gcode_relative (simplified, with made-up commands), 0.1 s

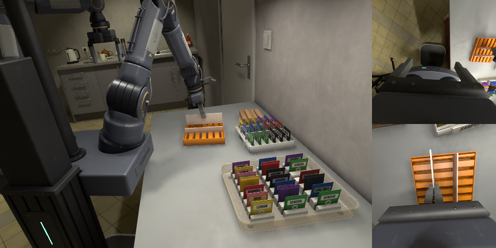R 374 -413 89, 1 -21 -98, -100 -5 0, 2. L 377 -1 381, 0 0 -100, 0 -100 0, 110. Base. Camera -605 -508 500, 89 17 -41, 13 -99 -11

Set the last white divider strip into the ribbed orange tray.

T1 G91 G1 X-0.2 Y1.4 Z-2.1 A0.0 B0.0 C0.0 S0.0
